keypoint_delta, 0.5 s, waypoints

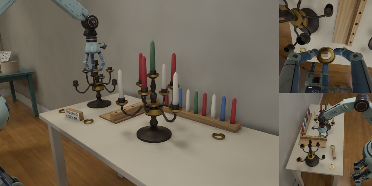R -263 180 1215, 1 100 3, 34 2 -94, 48, tips 0 -31 146, 29 17 146, -27 16 146. Base. Camera 1172, -1 26 96, 100 3 0

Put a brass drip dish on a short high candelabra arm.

R471488567504500489496500518t500505498i493496498m508496498
